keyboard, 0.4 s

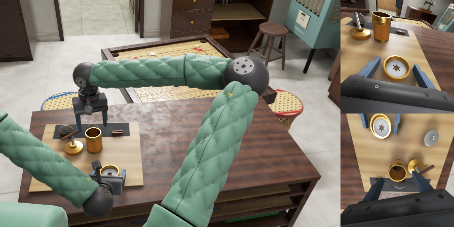R -226 774 873, 0 100 0, -93 0 -37, 78. L -153 876 745, 0 43 90, 100 0 0, 88. Camera 904, 4 63 78, 100 -7 0

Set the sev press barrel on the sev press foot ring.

R> a1 f1 i1 q1 L> f1
